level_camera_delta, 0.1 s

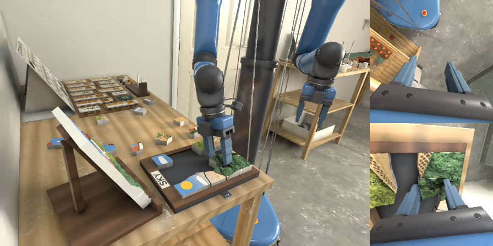R 116 374 546, 20 95 -22, 65 -30 -70, 50. L 448 325 724, 0 100 0, 91 0 -41, 60. Base. Camera 416, 2 44 90, 100 -5 0

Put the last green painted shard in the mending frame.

R503499497500500500496 L500500500 B500500500
